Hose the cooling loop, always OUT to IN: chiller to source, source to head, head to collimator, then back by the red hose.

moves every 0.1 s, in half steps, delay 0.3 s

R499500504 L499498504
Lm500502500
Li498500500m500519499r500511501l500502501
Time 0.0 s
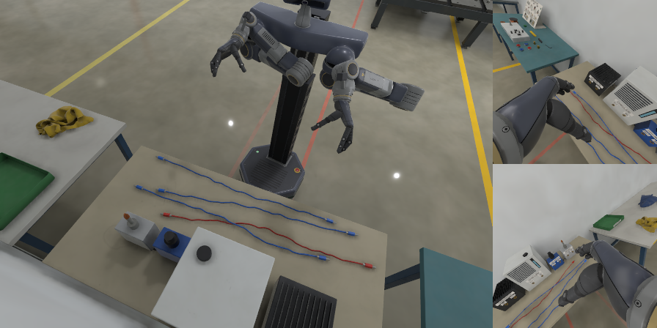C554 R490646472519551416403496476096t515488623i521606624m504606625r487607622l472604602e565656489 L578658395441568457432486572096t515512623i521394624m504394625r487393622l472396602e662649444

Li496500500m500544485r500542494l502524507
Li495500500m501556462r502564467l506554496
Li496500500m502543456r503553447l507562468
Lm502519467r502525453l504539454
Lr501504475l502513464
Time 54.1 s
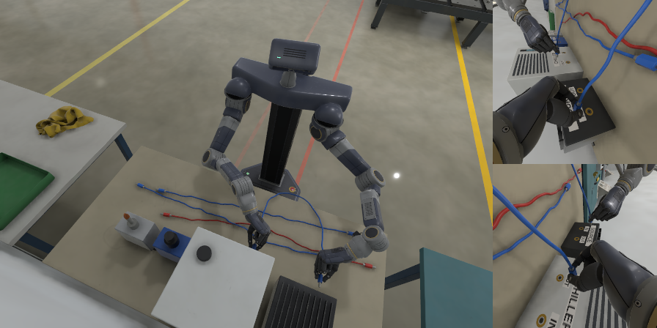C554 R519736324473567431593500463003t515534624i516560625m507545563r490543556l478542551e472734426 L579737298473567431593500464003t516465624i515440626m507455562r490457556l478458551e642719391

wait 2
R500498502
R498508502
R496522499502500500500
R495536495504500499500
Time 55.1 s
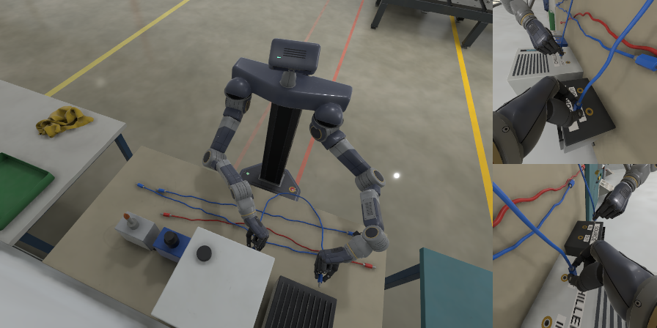C554 R518743322473568432593500463003t515534624i516560625m507545563r490543556l478542551e473736427 L579737299473567431593500464003t516465624i515440626m507455562r490457556l478458551e642718391

R495504493
R497500495500500500500
hold
hold
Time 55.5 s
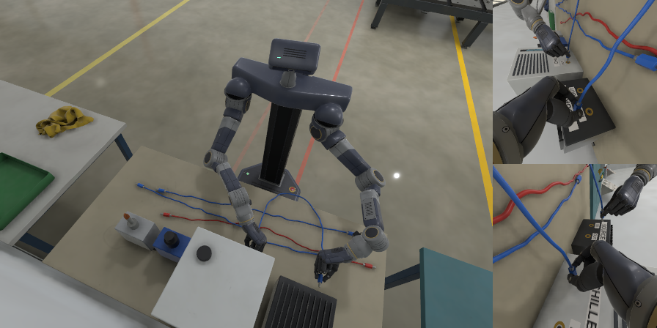C554 R516748319474570433593500464003t515534624i516560625m507545563r490543556l478542551e474736426 L579737298473567431593500464003t516465624i515440626m507455562r490457556l478458551e642718391

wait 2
Lt500485495i503516495
R498498502
R495498497
R493498494
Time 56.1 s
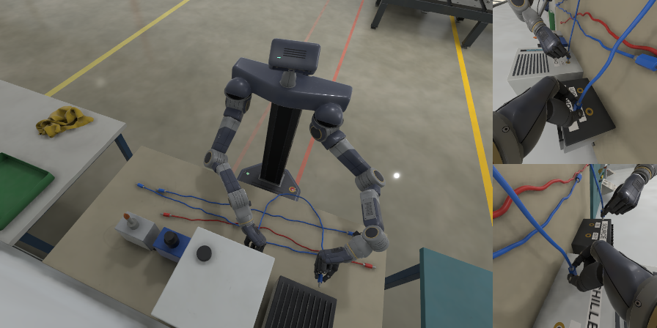C554 R516748318474570433593500464003t515534624i516560625m507545563r490543556l478542551e474736426 L579737299473567431593500464003t516465624i515440626m507455562r490457556l478458551e642718391

R495498495
R497498495
R497498495
R497498495t503512496
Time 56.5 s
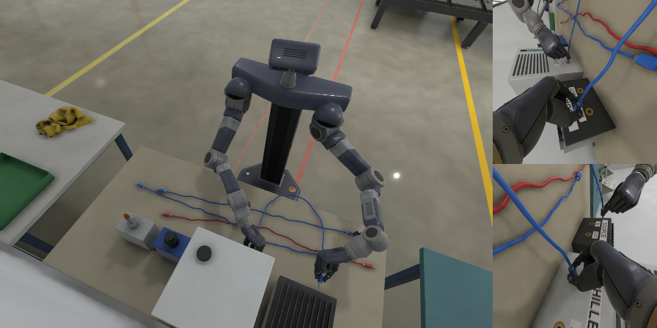C554 R515748317474570433593500464003t515534624i516560625m507545563r490543556l478542551e475735425 L579737298473567431593500464003t515465624i516440627m506455562r490457556l478458551e642718391

hold
Rt503513496i502487496
Rt502516494i502484494
Rt502519493i503482493
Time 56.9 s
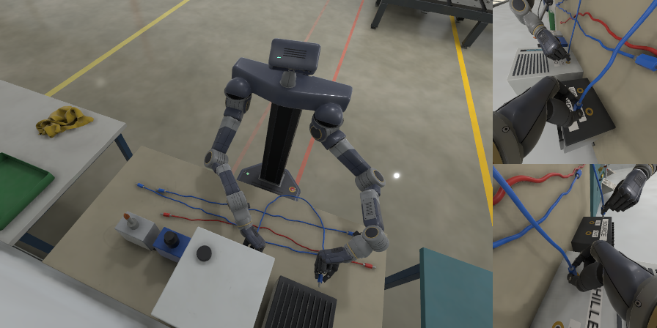C554 R515748316474570433593500464003t516534624i516560625m507545563r490543556l478542551e475734425 L579737299473567431593500464003t515465624i516440627m506455562r490457556l478458551e642718391

Rt502521492i503479491
Rt503524490i505476489
Rt503526489i505474488
hold
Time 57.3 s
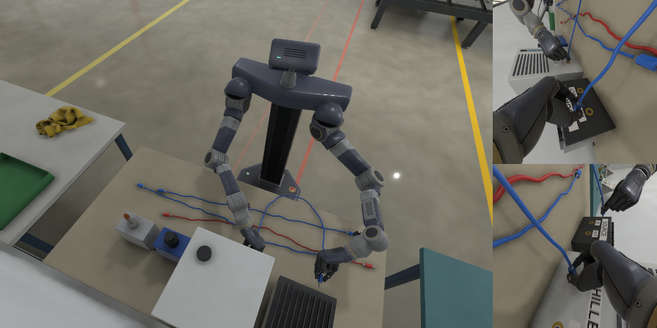C554 R515748316474570433593500464003t516535624i516560625m507545563r490543556l478542551e475734425 L579737299473567431593500464003t515465624i516440627m506455562r490457556l478458551e642718391

hold
hold
hold
hold
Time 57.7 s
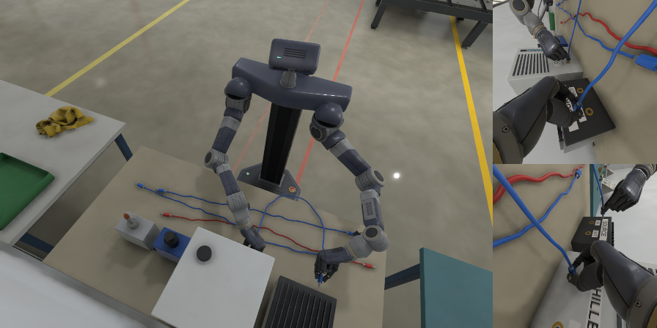C554 R515748316474570433593500464002t516535624i516559625m507545563r490543556l478542551e475734425 L579737299473567431593500464003t515465624i516440627m506455562r490457556l478458551e642718391

hold
R495500497t504531485i506470484
R492500490t504532484i506469483
R486498487
R479498485
R477498485t503531485
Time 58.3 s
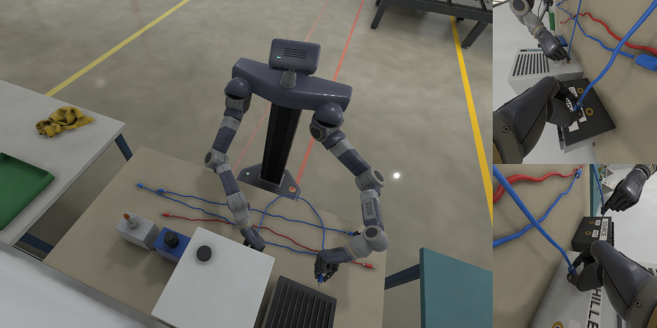C554 R515748315474570434593500464002t516535623i516559625m507545563r490543556l478542551e475734424 L579737299473567431593500464003t515465624i516440627m506455562r490457556l478458551e642718391

R471496482i506468483
R471496482
R471498483
hold
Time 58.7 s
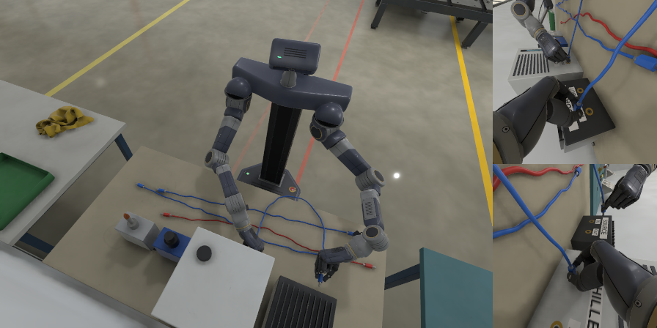C554 R514748314475571434594500465001t517536623i516560625m507545563r490543556l478542551e476732423 L579737299473567431593500464003t515465624i516440627m506455562r490457556l478458551e642718391

hold
R476500489
hold
hold
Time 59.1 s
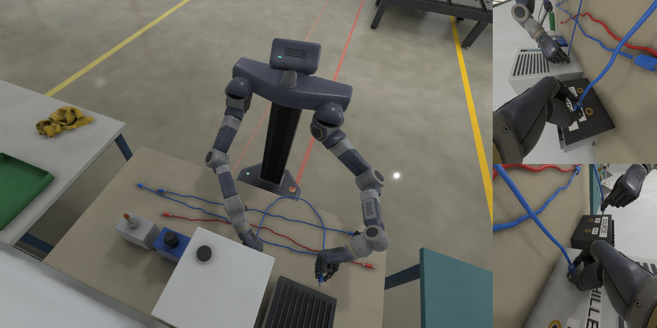C554 R513748313476571434594500466001t518537623i517561625m507545563r490543556l478542551e476732423 L579737299473567431593500464003t515465624i516440627m506455562r490457556l478458551e642718391

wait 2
R487500493
R498502498
R505502503
R509502506
R509502506
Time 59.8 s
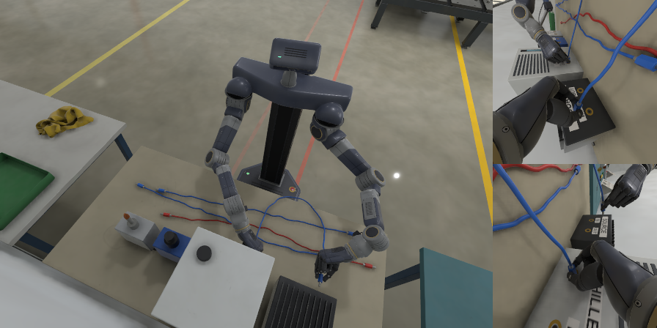C554 R513748313475570433594500465001t517537623i517560625m507545563r490543556l478542551e476732423 L579737299473567431593500464003t515465624i516440627m506455562r490457556l478458551e642718391

Rt504532484
hold
hold
hold
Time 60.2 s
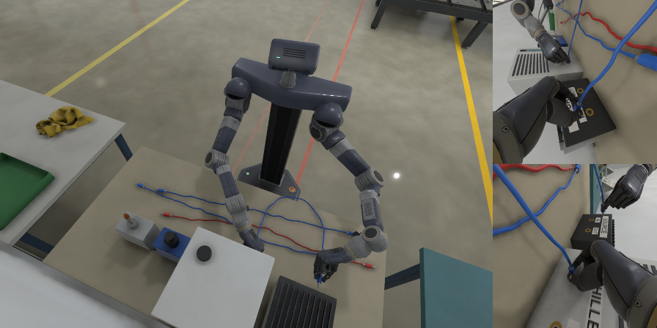C554 R514748313474570433593500464002t516536623i516559625m507545563r490543556l478542551e476733423 L579737298473567431593500463003t515465624i516440627m506455562r490457556l478458551e642718391

hold
Rt505532484i506469484
Rt503525489i504476489
R503500503t501509497i501491497 L500504502500502500500
R498500502t500499500i500501500 L500508502
R498500502t500498500i499502500 L498514502502502498500
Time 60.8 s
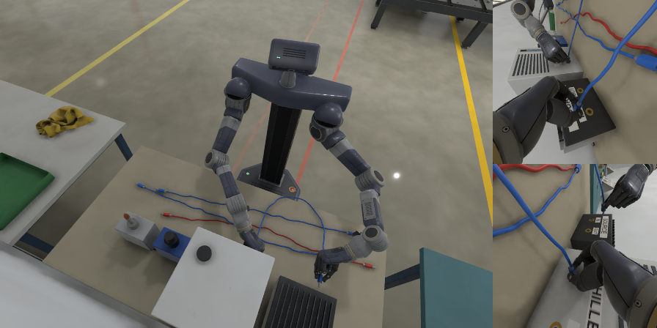C554 R514748313474570433593500463002t516536623i516559625m507545563r490543556l478542551e476733423 L579737299473567431593500464003t515465624i516440627m506455562r490457556l478458551e642719391

R498500500t500497500i500503500 L498518500502502498500
Rt500497500i500504500 L496522499502502498500
R500498502t499492500i499507500m500499505r500498503l501498503 L494524499502502498500
R501492506498500500500i499505500m500499506r500497504l500499503 L495526495502504498500
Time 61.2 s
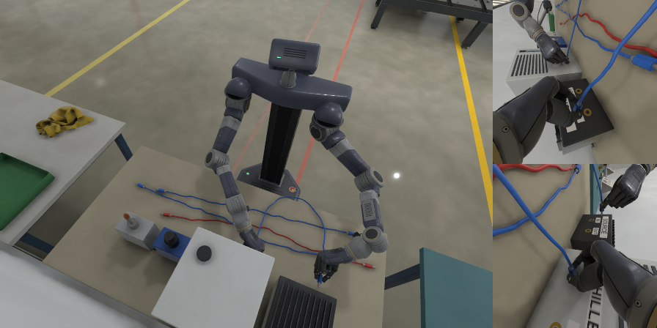C554 R514748313474570433593500464006t516533624i516561625m507545563r490543556l478542551e476733423 L579740298472568432593500462003t515465624i516440627m507455562r490457556l478458551e641720391

R502484509t499495500m500500506r500499505l500499504 L495524493502504498500
R504472511498500502500t500499501m500500503r500499503l500499502 L495516493
R507460516m500500502l501498504 L495510495
R511454523500502500500m500500502r500500502 L495504495500500500500
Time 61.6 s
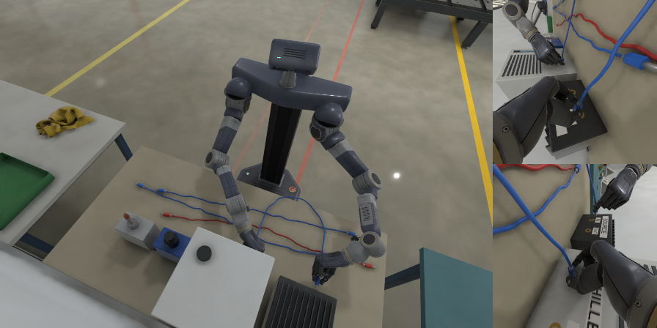C554 R514748313474570433593500464015t515525624i515568625m507544567r490541559l478541553e476733423 L578746297471569434592500460003t515465624i516440627m506455562r490457556l478458551e638721389

R511456527502502498500r500500502l501499503e491484494 L495502497
R509464524504500499500m499500502r500500502
R508474520505500497500m499500502r500500502l500500502 L500498500
R505482515505500497500m500500502r500500502
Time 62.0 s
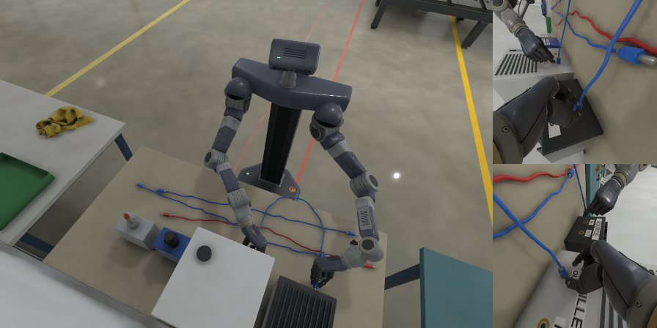C554 R516739316473569433593500463016t515525625i515568625m507544570r490541562l479539557e474731423 L577748295471570434591500459003t515465624i516440627m506455562r490457556l478458551e636721388

R502488511m500500502r500500502
Rm500500502
hold
hold
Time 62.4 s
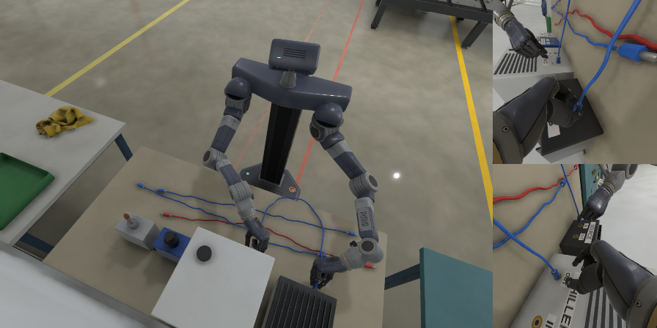C554 R518734320475572435593500463016t515525625i515568625m506543572r490540565l479539559e474729422 L577748295471570434591500459003t515465624i516440627m506455562r490457556l478458551e636721387

L497498497
L493498494
L493498494
L495496495
L495496495
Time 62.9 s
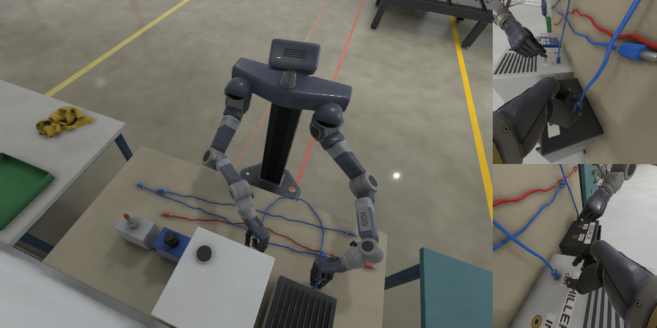C554 R518734320475572435593500463016t515525625i515568625m506543574r490540566l478539560e474729422 L577748294471570434591500459003t515465624i516440627m506455562r490457556l478458551e635721387

L495496497
L495496497500500500500t501483494i502517494m500500501
Lt501480493i503520493e495490493
Lt501478491i503523491
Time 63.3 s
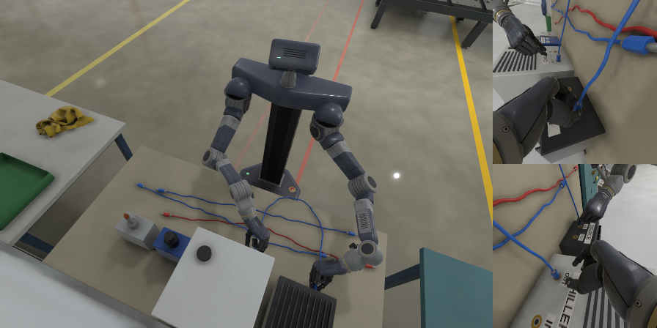C554 R518734320475572435593500463016t515525625i515568625m506543574r490540566l478539560e474729422 L576748292471570435591500459003t516465624i516440627m506455562r490457556l478458551e633720385

R500498502 Lt501475489i504525489
Lt501469485i505532485
L497498493t502466482i507536481
L494498489t502465482
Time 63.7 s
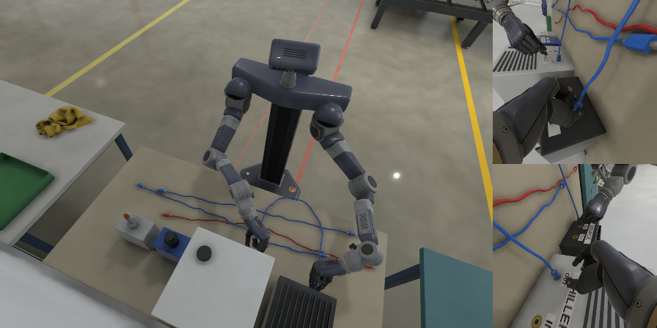C554 R518734320475572435593500463016t515525625i515568625m506543574r490540566l478539560e474729422 L576748292471570435591500459002t517465624i515440626m507455563r490457556l478458551e633719385

L491496484i507537480
L494498482
L492496480
L492496478t501468484i507538479
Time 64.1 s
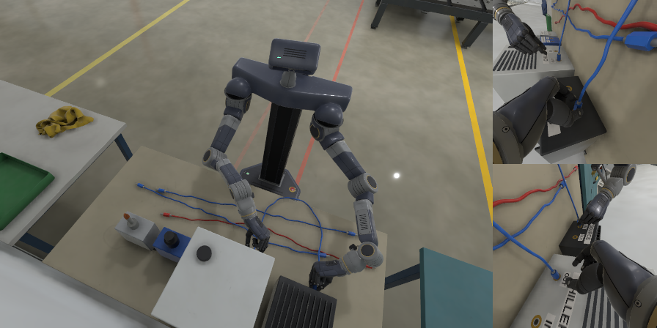C554 R518734320475572435593500463016t515525625i515568625m506543574r490540566l478539560e474729422 L575748291471570435591500459001t518464624i516440626m507455563r490457556l478458551e631718383

L492498478
hold
L496498483
hold
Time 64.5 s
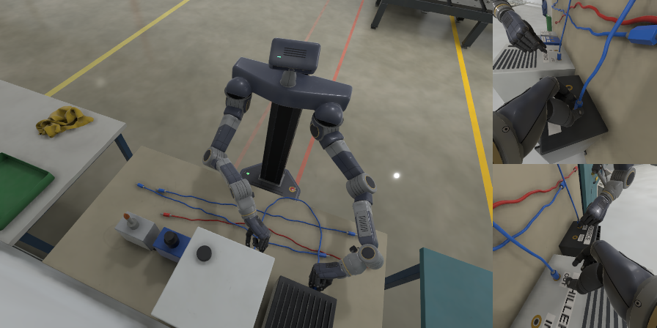C554 R518734321475572435593500463016t515525625i515568625m506543574r490540566l478539560e474729422 L575748290470571436591500458001t521464624i516440626m507455563r490457556l478458551e629717382

hold
L498500491
L498502500
L499502506
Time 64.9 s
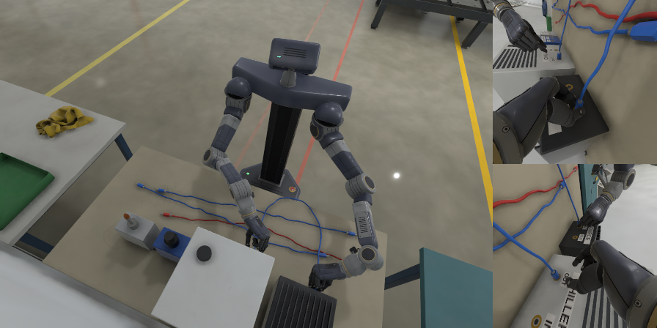C554 R518734321475572435593500463016t515525625i515568625m506543574r490540566l478539560e474729422 L575748289470571436591501458001t523464624i516441626m507455563r490457556l478458551e628716381

L498500510
L498500510t499467483
hold
hold
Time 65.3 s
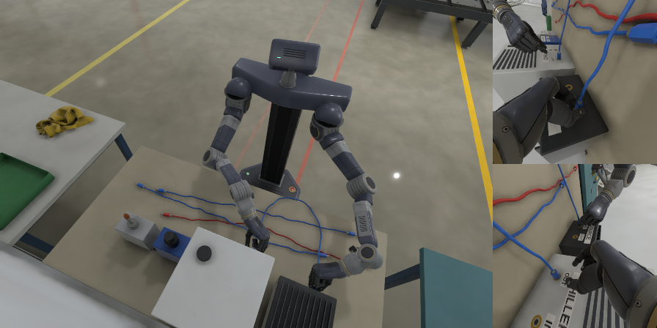C554 R518734320475572435593500463016t515525625i515568625m506543574r490540566l478539560e474729422 L575748290471570435591500459001t520465624i516441626m507455563r490457556l478458551e631718383

L497498497
L496498489
L498496483
L498496479
